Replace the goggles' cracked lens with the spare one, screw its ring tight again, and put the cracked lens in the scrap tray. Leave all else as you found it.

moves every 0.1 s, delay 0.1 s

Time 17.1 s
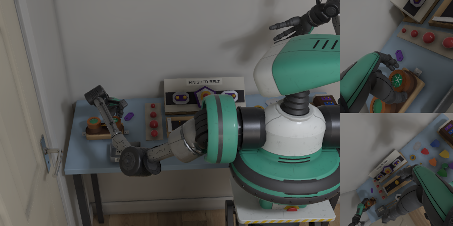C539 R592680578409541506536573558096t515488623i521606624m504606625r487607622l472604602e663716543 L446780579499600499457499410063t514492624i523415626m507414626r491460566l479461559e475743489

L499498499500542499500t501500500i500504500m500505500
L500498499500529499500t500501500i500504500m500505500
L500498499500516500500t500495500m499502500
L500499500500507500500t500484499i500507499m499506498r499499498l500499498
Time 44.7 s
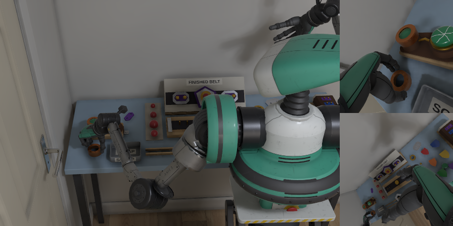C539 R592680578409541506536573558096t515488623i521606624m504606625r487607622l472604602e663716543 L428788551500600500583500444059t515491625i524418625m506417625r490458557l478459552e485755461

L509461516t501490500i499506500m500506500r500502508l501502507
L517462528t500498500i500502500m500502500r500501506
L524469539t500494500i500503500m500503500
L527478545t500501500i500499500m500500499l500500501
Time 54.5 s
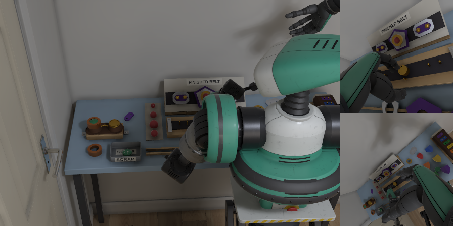C539 R604669579409541506537573557096t515488623i521606624m504606625r487607622l472604602e678702538 L552769576500600499538500408052t515487624i524420625m507420626r490460566l479461559e510762500

L558500503500509499500
L558502502500509499500
L558502500500508499500
L559502498500508500500
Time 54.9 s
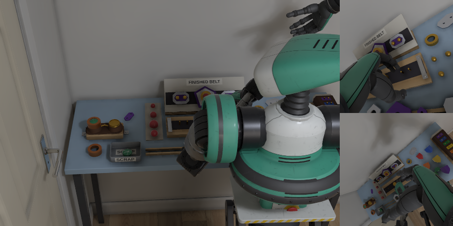C539 R604669578409541506537573558096t515488623i521606624m504606625r487607622l472604602e679702538 L576769577500600500526500403052t515487624i524420625m507420626r490460566l479461559e523761507

L559503497501508500500e532492513
L559504496501508499500e524487519
L557505494500507499500e518481525
L557506493500506499500e519476528
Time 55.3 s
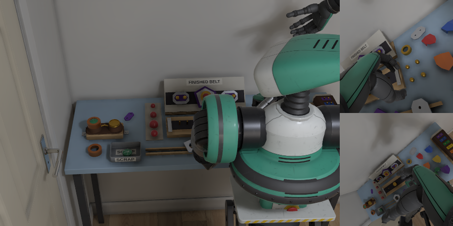C539 R605669579409541506537573558096t515488623i521606624m504606625r487607622l472604602e679702538 L600770576499600500515500401052t515487624i524420625m507420626r490460566l479461559e536758513

L556509492500506499500e521473526
L556512491500505499500e525472523
L553515490500504499500e527472519
L548518490500503499500e527473515
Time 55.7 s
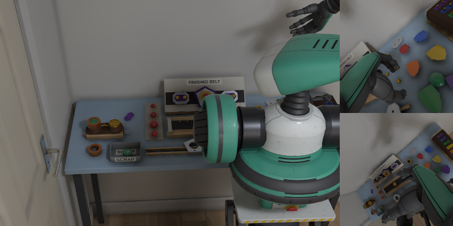C539 R604669579409541506537573558096t515488623i521606624m504606625r487607622l472604602e679702538 L625775572499600500506500400052t515487624i524420625m507420626r490460566l479461559e548745525

L535519493500503499500e521478510
L521518496e512484507
L508514498e504491505
L502507499
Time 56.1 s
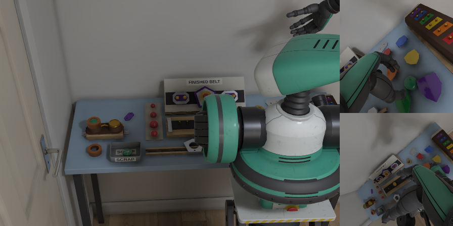C539 R605669579409541506537573558096t515488623i521606624m504606625r487607622l472604602e679702538 L638782569499600500503500400052t515487624i524420625m507420626r490460566l479461559e554738528

hold
hold
hold
L501505499t500498500i500501500m500502499
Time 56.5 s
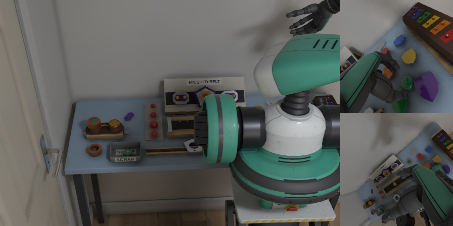C539 R604669579409541506537573558096t515488623i521606624m504606625r487607622l472604602e679702538 L638783569500600500503500400052t515487624i524420625m507420626r490460566l479461559e554738528

L503510497t500492499i500503500m500504499r500500499l500500499e502498501
L503518497t500497500i500501500m500501500r500500501l500500501e503497502
L502521498t500501500i500501500r500500501l500500501e503499500
L501520499m500499500
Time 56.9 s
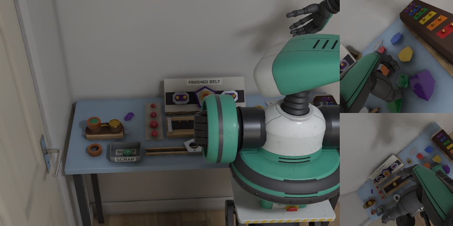C539 R605669579409541506537573558096t515488623i521606624m504606625r487607622l472604602e679702538 L639788568500600500503500400045t515482624i524422625m507422625r490460566l479461559e555737529

L501514499t500498500i500503500m500503500
L500508500t500496500i500505500m500505500
L499504500t500495500m500505500
Li500504500m500505500
